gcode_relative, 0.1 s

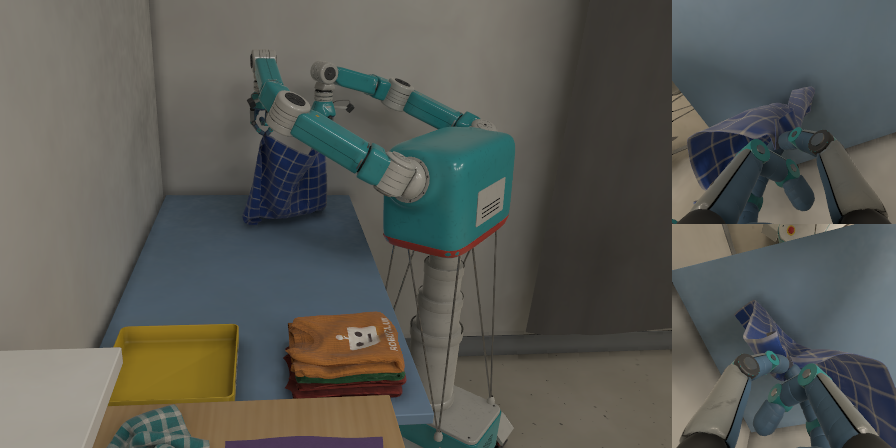R 460 53 294, -2 2 -100, 24 97 1, 0, tips 0 -3 120, -17 0 79, 0 9 123, -98 0 106. L 536 250 336, 0 0 -100, 43 90 0, 0, tips 0 3 119, -17 0 79, 0 -9 123, -98 0 106. Base. Camera -705 1567 786, 54 -75 -38, -80 -60 4

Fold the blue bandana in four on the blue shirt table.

T1 G91 G1 X0.1 Y-2.2 Z8.9 A0.1 B-0.2 C0.8 S0.2
T2 G91 G1 X-3.2 Y1.1 Z5.7 A0.0 B0.0 C1.5 S0.0
